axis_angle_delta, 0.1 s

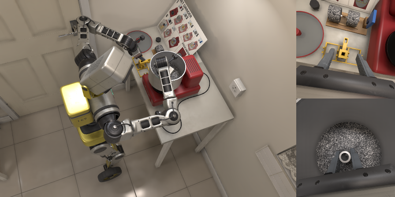R 483 69 221, 36 20 -91, 47 -88 -1, 26. L 419 294 134, 50 -2 -87, -4 -100 0, 60. Base. Camera -37 -620 1491, 24 39 -89, 92 -39 7

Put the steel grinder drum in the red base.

right position: -0.1 -0.2 -3.6; rotation: -0.80 -0.60 0.11 0.3; gripper: 1.7
left position: 0.0 0.0 0.0
base: 0.0 0.0 0.0
